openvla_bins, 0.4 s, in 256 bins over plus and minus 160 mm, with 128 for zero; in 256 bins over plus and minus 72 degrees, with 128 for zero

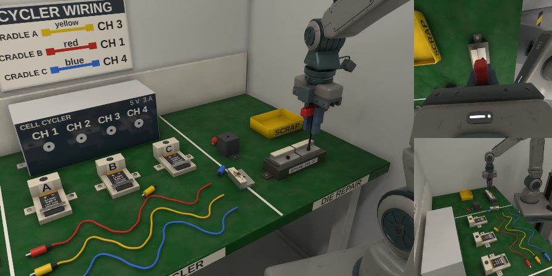R 260 -28 847, 2 88 48, 50 41 -76, 17. Camera 489, -2 -88 -47

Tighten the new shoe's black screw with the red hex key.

127 127 129 130 205 170 1
